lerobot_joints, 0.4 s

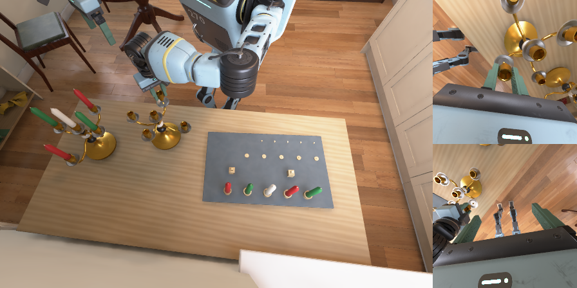R joints 125 21 -71 85 -79 114 -111, 490 -93 403, 0 0 -100, 0 -100 0, 110. L joints 122 29 -98 105 97 -85 156, 462 98 216, 1 1 -100, 99 -17 1, 28. Torso joints 443. Base. Camera 659 614 837, -29 -31 -91, -69 72 -3
{"right_j1.pos": 125.3, "right_j2.pos": 20.6, "right_j3.pos": -70.8, "right_j4.pos": 85.3, "right_j5.pos": -78.9, "right_j6.pos": 114.1, "right_j7.pos": -110.8, "right_grip.pos": 100, "left_j1.pos": 122.4, "left_j2.pos": 28.7, "left_j3.pos": -97.8, "left_j4.pos": 105.4, "left_j5.pos": 96.8, "left_j6.pos": -85.1, "left_j7.pos": 156.2, "left_grip.pos": 25, "t1.pos": 443.1, "forward.pos": 0.0, "left.pos": 0.0, "turn_left.pos": 0.0}

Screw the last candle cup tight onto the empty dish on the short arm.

{"right_j1.pos": 125.3, "right_j2.pos": 20.6, "right_j3.pos": -70.8, "right_j4.pos": 85.4, "right_j5.pos": -78.9, "right_j6.pos": 114.1, "right_j7.pos": -110.8, "right_grip.pos": 100, "left_j1.pos": 120.8, "left_j2.pos": 27.8, "left_j3.pos": -98.5, "left_j4.pos": 105.4, "left_j5.pos": 95.1, "left_j6.pos": -83.9, "left_j7.pos": 157.2, "left_grip.pos": 17, "t1.pos": 443.1, "forward.pos": 0.0, "left.pos": 0.0, "turn_left.pos": 0.0}
